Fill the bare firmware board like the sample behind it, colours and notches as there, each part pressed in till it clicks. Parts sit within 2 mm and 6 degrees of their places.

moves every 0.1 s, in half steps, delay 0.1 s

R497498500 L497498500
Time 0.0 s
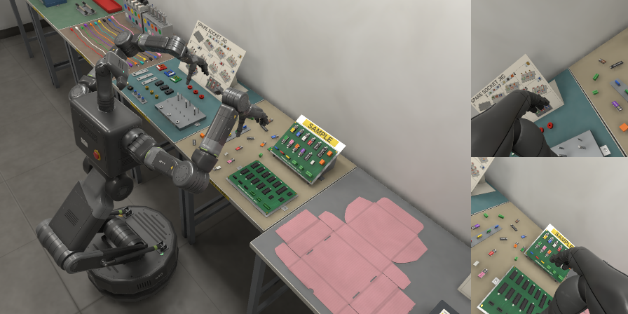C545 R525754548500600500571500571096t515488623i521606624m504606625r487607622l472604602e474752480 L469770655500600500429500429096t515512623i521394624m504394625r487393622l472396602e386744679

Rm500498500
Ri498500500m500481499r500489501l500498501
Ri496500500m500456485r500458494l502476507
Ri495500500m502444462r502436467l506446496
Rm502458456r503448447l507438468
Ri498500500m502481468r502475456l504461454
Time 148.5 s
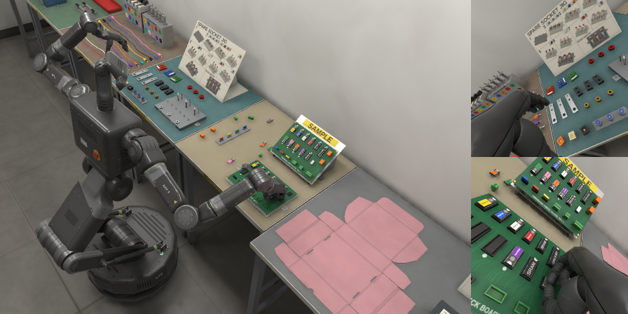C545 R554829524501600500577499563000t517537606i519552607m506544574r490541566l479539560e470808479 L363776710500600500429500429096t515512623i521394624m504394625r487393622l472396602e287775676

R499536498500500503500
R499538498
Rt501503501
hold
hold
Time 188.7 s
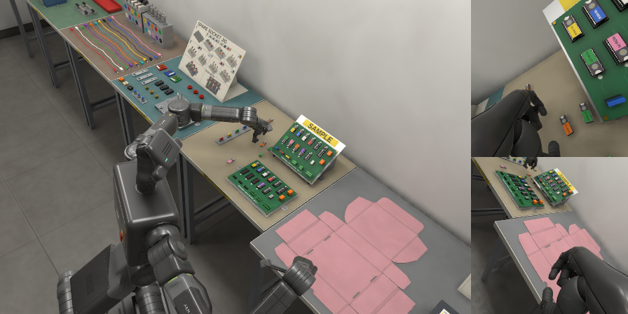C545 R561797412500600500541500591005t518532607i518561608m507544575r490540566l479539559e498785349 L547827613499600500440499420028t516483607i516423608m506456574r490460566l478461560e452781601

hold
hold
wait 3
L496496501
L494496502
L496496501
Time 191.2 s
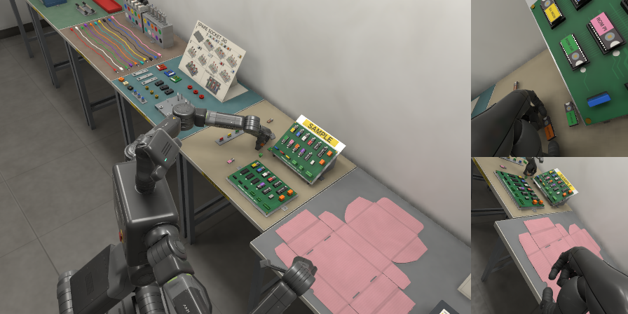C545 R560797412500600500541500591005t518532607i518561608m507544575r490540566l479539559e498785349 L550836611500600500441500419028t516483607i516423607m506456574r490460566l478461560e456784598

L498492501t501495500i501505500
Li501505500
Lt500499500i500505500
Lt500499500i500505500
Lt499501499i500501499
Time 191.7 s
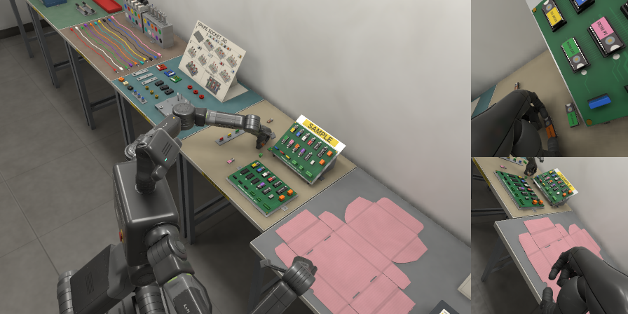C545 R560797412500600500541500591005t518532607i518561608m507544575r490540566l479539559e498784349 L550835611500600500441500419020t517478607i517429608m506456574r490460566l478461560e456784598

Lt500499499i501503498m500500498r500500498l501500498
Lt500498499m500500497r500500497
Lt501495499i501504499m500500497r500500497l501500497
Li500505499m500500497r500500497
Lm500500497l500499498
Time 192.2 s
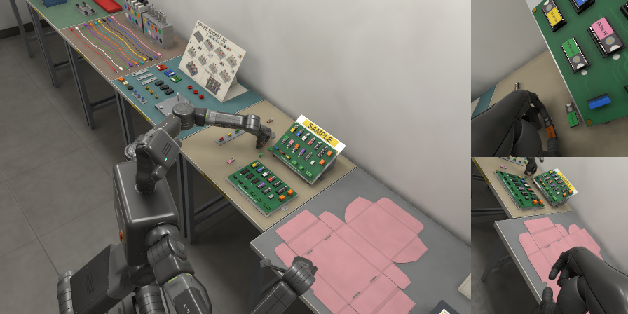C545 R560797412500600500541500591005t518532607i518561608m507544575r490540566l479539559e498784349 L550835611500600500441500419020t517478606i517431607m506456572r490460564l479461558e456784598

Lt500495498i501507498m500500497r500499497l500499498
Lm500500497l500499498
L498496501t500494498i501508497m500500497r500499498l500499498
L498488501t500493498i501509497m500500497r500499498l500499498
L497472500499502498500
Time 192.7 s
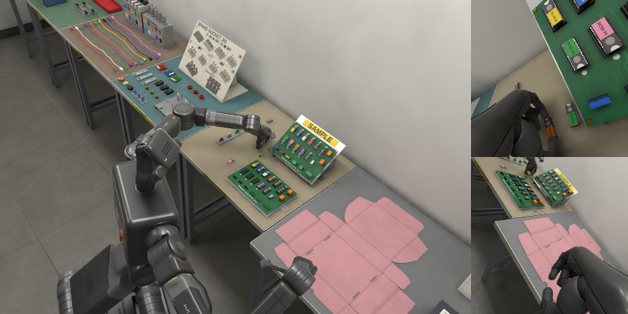C545 R560797412500600500541500591005t518532607i518561608m507544575r490540566l479539559e498785349 L550834611499600500441500419019t517477607i517430608m506456567r490459560l479459554e456783598

L496452498499504498500t500492497m500499498r500499498l500499498
L494442487500520500500
L493444469500546500500i502510496m500499498r500499498e473476514
L490460456500566500500e463484517
L487478452500576500500e460496517
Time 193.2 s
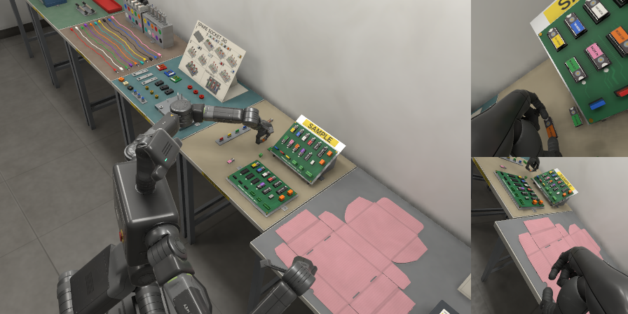C545 R560797412500600500541500591005t518532607i518561608m507544575r490540566l479539559e498784349 L550824608500600500429500429020t517477607i517430608m506455564r490458558l478458552e453780600

L486492447500582500500e467504514
L487500446500584500500e472508510
L490498446497582500500
L488498448497580500500
L487498446499582498500
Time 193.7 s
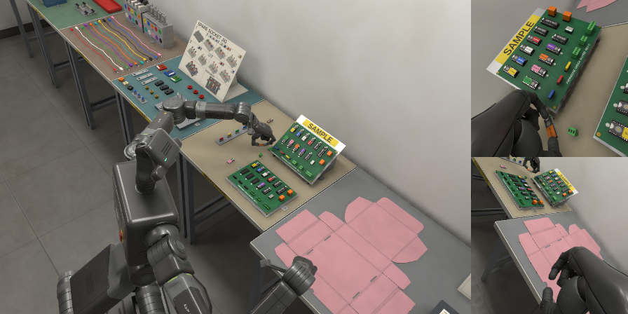C545 R560797412500600500541500591005t518532607i518561608m507544575r490540566l479539559e498785349 L547822595500600500400500491020t517477607i517431608m506455563r490458557l478458552e446780603

L487500446500582500500
L487498449500582500500
L487498446500582500500
L487498446500584500500e545506479
L487498446500584500500e554502474
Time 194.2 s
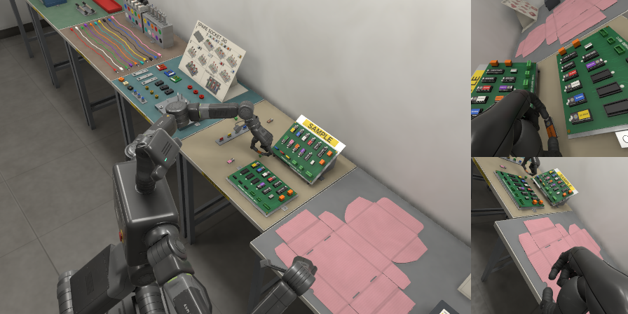C545 R560797412500600500541500591005t518532607i518561608m507544575r490540566l479539559e498785349 L544822580500600500424500565020t517477607i517431608m506455563r490458557l478458552e453784600

L488498448500582500500e557500469
L487498446500582500500e561500464
L487498446500582500500e564498458
L488498448500582500500e563498454
L488498448500582500500e565494450
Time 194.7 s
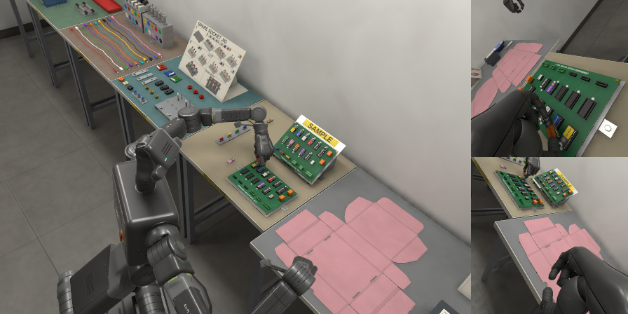C545 R560797412500600500541500591005t518532607i518561608m507544575r490540566l479539559e498784349 L542822567500600500479500598020t517477607i517431608m506455563r490458557l478458552e465784593

L488498448500582500500e562492447
L487498446500582500500e560492444
L487498449500580500500e556482445
L488500453500574500500e547472449
L490506459500564500500e536468455
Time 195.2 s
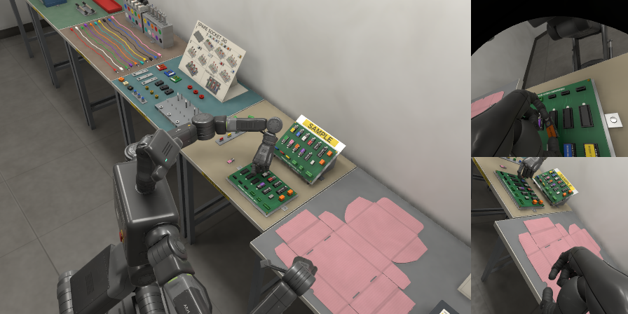C545 R561797412500600500541500591005t518532607i518561608m507544575r490540566l479539559e498785349 L540822553500600500550500587020t517477607i517431608m506455563r490458557l478458552e480782580

L490516469500548500500e529476466
L495526484500526500500e515490480
L496526495
L497514503500502500500
hold
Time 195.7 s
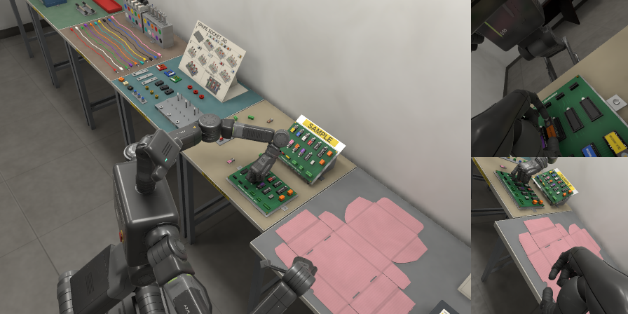C545 R560797412500600500541500591005t518532607i518561608m507544575r490540566l479539559e498784349 L539827547500600500577500564020t517477607i517431608m506455563r490458557l478458552e486778573

L497498500
hold
hold
hold
L494502502
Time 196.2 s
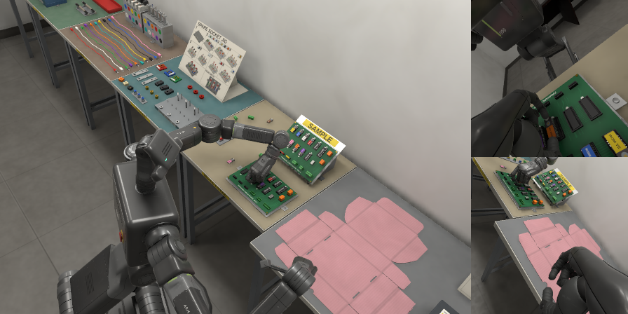C545 R560797412500600500541500591005t518532607i518561608m507544575r490540566l479539559e498784349 L538827547500600500577500564020t517477607i517431608m506455563r490458557l478458552e486778573

L493506503500502500500
L494508502
L496508501
L497506500
L498506501
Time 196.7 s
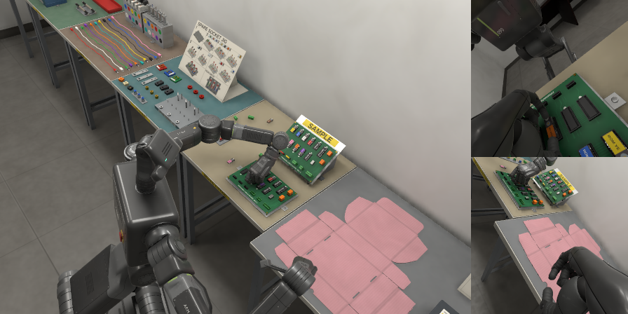C545 R560797412500600500541500591005t518532607i518561608m507544575r490540566l479539559e498784349 L538829547500600500578500563020t517477607i517431608m506455563r490458557l478458552e485779574

hold
hold
Lt500494498i501507497r500499499l500500499
Lt500498499i500503499r500500499l500500499
Lt500501500i500499500r500501500l500500501
Lt500502500r500500501l500500501
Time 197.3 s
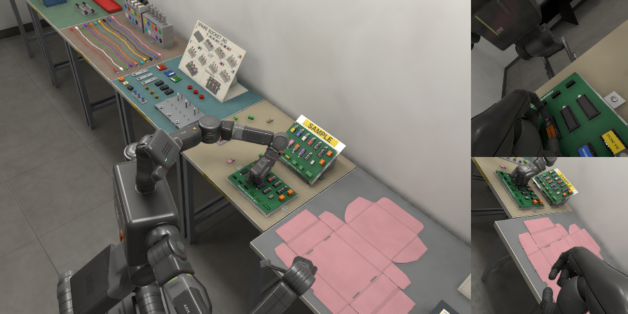C545 R560797412500600500541500591005t518532607i518561608m507544575r490540566l479539559e498784349 L538830547500600500578500563020t517478607i517431608m506455563r490457556l478458551e486779574

Lt500503500i500498500
Lt500503500i500497500
hold
Lt499500500i499498500m500501504r500501502l501502502
L497496503m500502507r500502506l500501503
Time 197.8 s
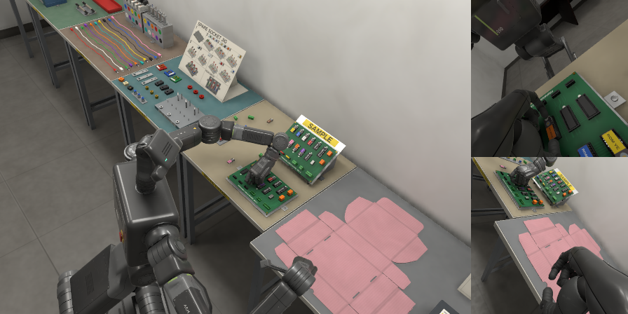C545 R560797412500600500541500591005t518532607i518561608m507544575r490540566l479539559e498784349 L538830547500600500578500563025t517481607i517427608m506455563r490457557l478458552e486779574

L497488503m500502508l501503504
L498480501t500498500i500503500m500500508r499501507l501501506
Lt501492500i501509500
Lt501488500i501511500
Lt500497499i500502499m500499500r500501500
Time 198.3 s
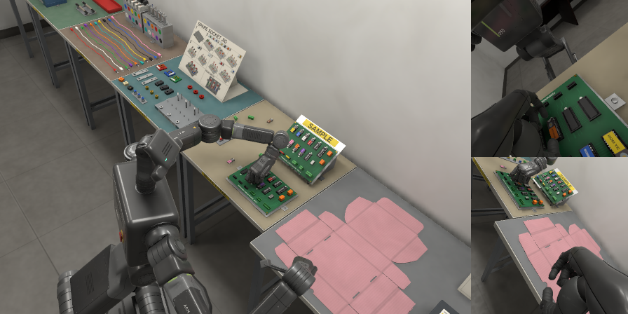C545 R560797412500600500541500591005t518532607i518561608m507544575r490540566l479539559e498784349 L538827547500600500578500563020t517478607i517430608m506457574r490460565l479461559e486778574

Lt500503500i500502500
Lt501500500i500503500
Lt500499500i500501500
Lt500497498i501504498m500501499r500499499l500500499
Lt500499500i500502500m500501501r500499500l500501500
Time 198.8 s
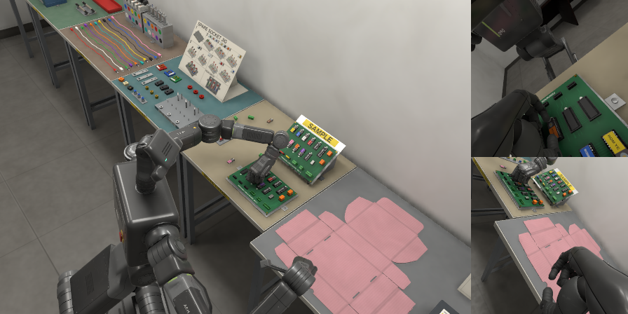C545 R560797412500600500541500591005t518532607i518561608m507544575r490540566l479539559e498784349 L538827547500600500578500563012t518473607i518437608m506456574r490460566l479461560e486778574

Lt500497500i500501500
Lt500496499i500502499m500500499l500500499
Lt500498500i500501500m500499500l500499500
Li500501500
Lt501497499i501504499m500500499r500500499l500500499
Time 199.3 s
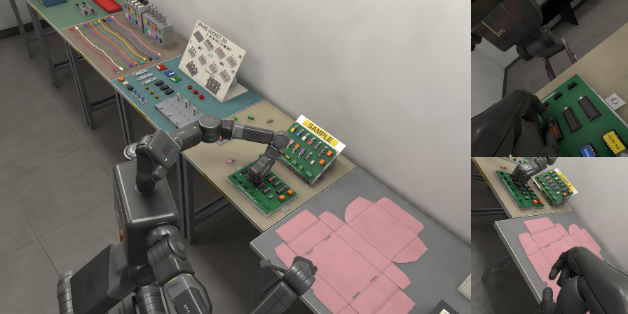C545 R560797412500600500541500591005t518532607i518561608m507544575r490540566l479539559e498784349 L538827547500600500578500563006t517469606i518439607m506456573r490459566l478461559e486778574

Lt500499500i500501500m500500501r500500501l501500500
Li500499501
L498498501r500500501
Lt500500501l500500501
L500500503
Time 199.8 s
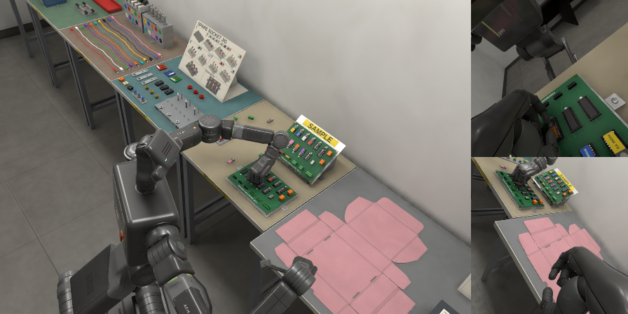C545 R560797412500600500541500591005t518532607i518561608m507544575r490540566l479539559e498784349 L538827547500600500577500563005t518468606i518439608m506456574r490459566l479461559e486778574

L498502501
L498506501
L498514501
L498524501
L497532500
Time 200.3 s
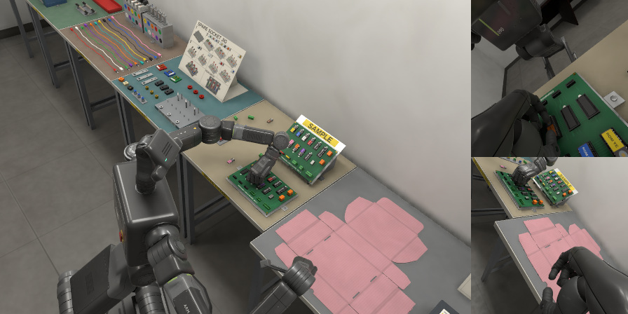C545 R560797412500600500541500591005t518532607i518561608m507544575r490540566l479539559e498784349 L538829547500600500577500563005t518467606i518439607m506456574r490459566l479461560e486779573

L498538501
L498538501i499499502
Li499498503
Lt500497500i500501501m500500498r500500498l500500499
Lt500494499i500504500m500500497r500500497l500500497
Lt501493499i501506500m500500497l501500497
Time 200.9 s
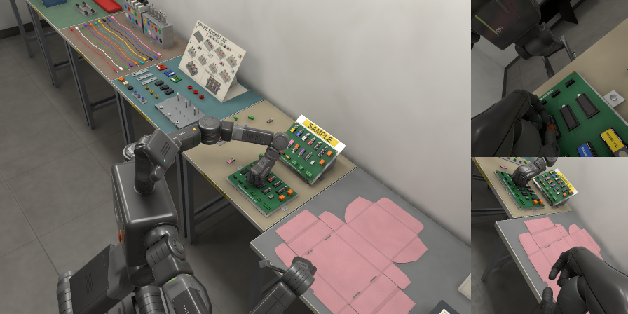C545 R560797412500600500541500591005t518532607i518561608m507544575r490540566l479539559e498785349 L538830547500600500577500563004t518466604i519439604m506456574r490459566l479461560e486780573

L500520503t501495500i500504501l501500499
L501496504t500501502i499500503m500500501r500500501l501500501e498490501
L498476510t500508505i499495505m500500502r500500502l500500502
L491464518t500511504i499493504r500500502
L471466537499498498500t500508502i499494502m500500502e471476537
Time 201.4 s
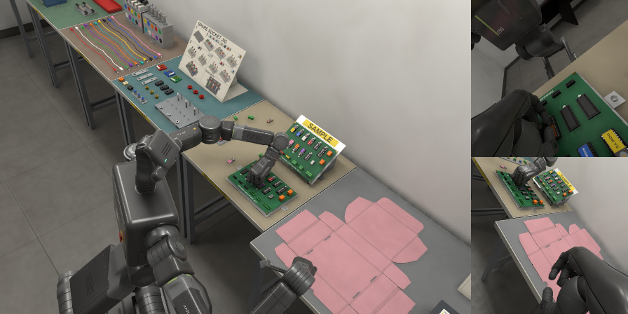C545 R561797412500600500541500591005t518532607i518561608m507544575r490540566l479539559e498785349 L538828548500600500578500563004t518466606i518438607m507456573r490460565l479461559e485778574

L446480564499496498500r500500501l500500501e445474563
L427490588500494500500t499504500i499496500e428482576
L420498598498494501500t499509500i499491500e420494576
L426500593t499510501i499491500e427498562
L435502581500496500500t499507500e432492550
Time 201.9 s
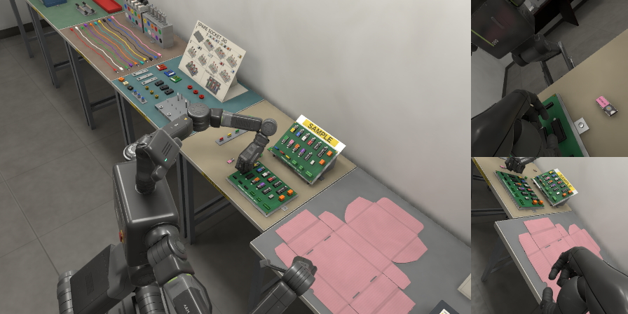C545 R560797412500600500541500591005t518532607i518561608m507544575r490540566l479539559e498784349 L525824564500600500575500566017t517475607i517431608m507456574r490460566l479461560e471774589

L450506562e450486533
L464514542e465492521
L480516524
hold
hold
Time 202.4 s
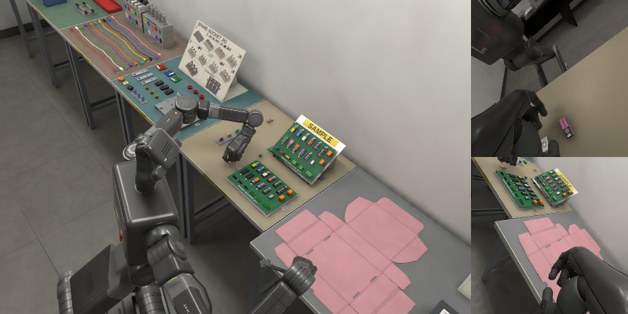C545 R560797412500600500541500591005t518532607i518561608m507544575r490540566l479539559e498785349 L513827578500600500574500567027t516482607i516424608m507456574r490460566l479461560e459773597

hold
L497498500500498500500
hold
hold
hold
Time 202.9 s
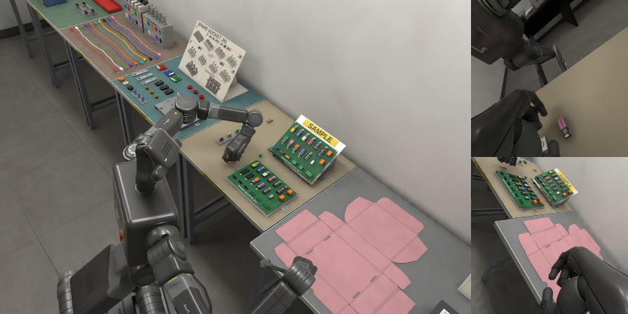C545 R560797412500600500541500591005t518532607i518561608m507544575r490540566l479539559e498784349 L513827578500600500573500568027t516482607i516424608m507456574r490460566l479461560e459773597

hold
L497500500
hold
L498500501
L498500501
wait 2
L491512508
L483524514
L483532514
